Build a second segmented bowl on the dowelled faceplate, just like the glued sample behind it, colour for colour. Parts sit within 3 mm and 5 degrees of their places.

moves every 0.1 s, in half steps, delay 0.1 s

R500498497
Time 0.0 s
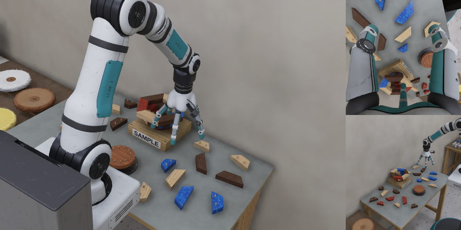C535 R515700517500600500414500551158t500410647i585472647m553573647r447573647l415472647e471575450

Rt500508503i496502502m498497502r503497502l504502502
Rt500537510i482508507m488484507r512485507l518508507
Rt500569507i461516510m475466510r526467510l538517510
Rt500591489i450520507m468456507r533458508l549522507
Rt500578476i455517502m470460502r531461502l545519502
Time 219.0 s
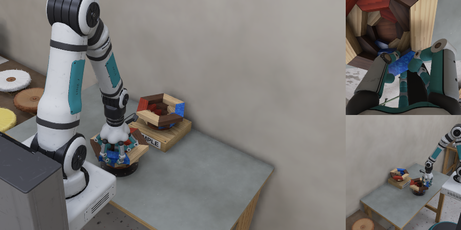C535 R460733510500600500494500400042t500474653i526492608m518525649r482525650l475491608e443582462

hold
hold
Rt500497500m502502500r498502500
Rm502503500r498503500
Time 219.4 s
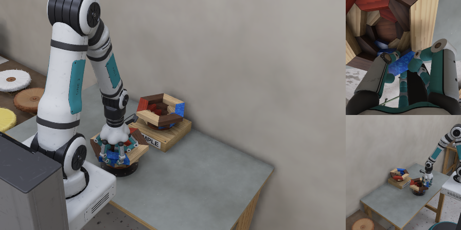C535 R460734510500600500494500400042t500474653i526492608m518525649r482525650l475491608e444583462

Rt500497500
Rt500497500
Rt500497499m502502499r498502500
Rt500497499
Rt500497499
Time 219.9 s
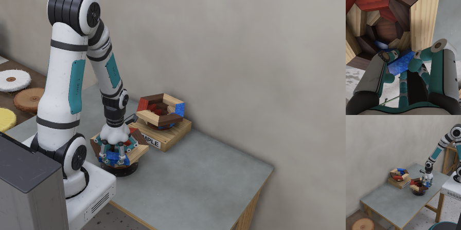C535 R460734510500600500494500400050t500470652i526492608m520528649r480528650l475491608e444583462

Rt500497499m502502499r498502499
Rt500497499
Rt500497499
Rt500497499m500500499r499502499
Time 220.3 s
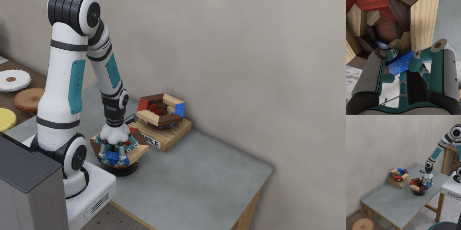C535 R460734510500600500494500400056t500467651i526492608m522530648r478530649l475491608e444583462

Rt500497499m499499499
Rt500499496r501499498
R500490497
R500480497
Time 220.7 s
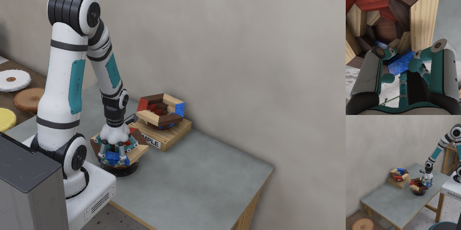C535 R460734510500600500494500400059t500463649i526492608m522530647r477531648l475491608e444583462

R502466496
R505458496
R521458501
R541462504
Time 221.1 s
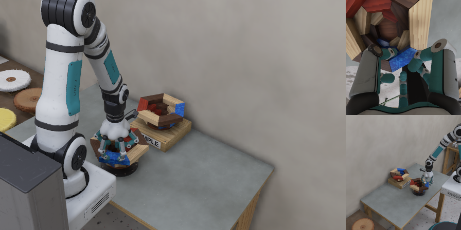C535 R460729510500600500494500400057t500464646i526492608m522530647r478530647l475491608e441581456

R560466507
R576470510
R587476512
R591480511
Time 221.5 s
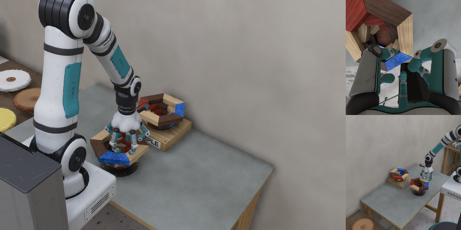C535 R469721511499600500494500400057t500464646i526492608m522530647r478530647l475491608e443580452

R594482511
R594484511
R588488511
R579490508
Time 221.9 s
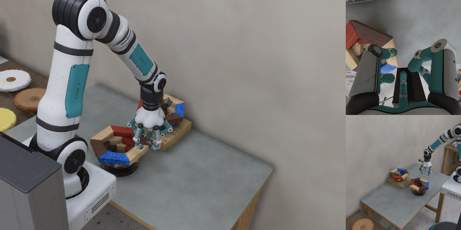C535 R491717514499600500494500400057t500464646i526492608m522530647r478530647l475491608e450582456

R565492506
R551494504
R530496503
hold
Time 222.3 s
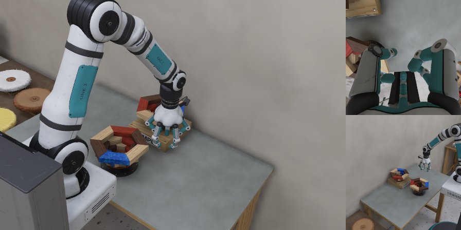C535 R506715516499600500494500400057t500464646i526492608m522530647r478530647l475491608e456584460

hold
hold
hold
hold
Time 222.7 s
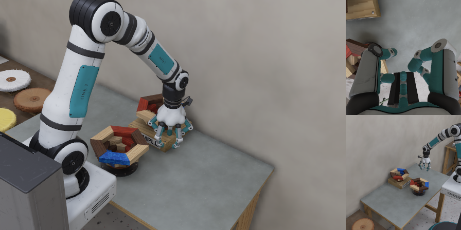C535 R507715516500600500494500400057t500464646i526492608m522530647r478530647l475491608e457584460

R499498498
hold
hold
hold
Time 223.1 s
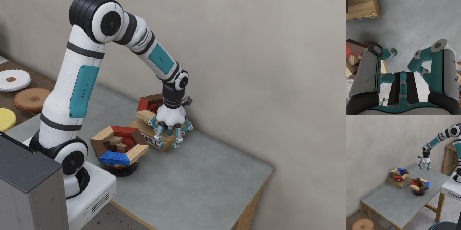C535 R507715516500600500494500400057t500464646i526492608m522530647r478530647l475491608e457584460

R499498498
hold
hold
hold
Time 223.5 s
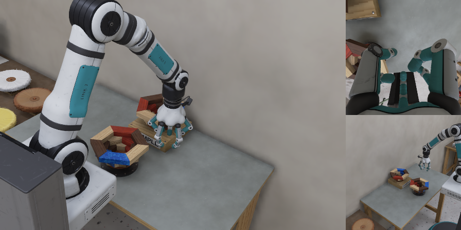C535 R507715516500600500494500400057t500464646i526492608m522530647r478530647l475491608e457584460

done
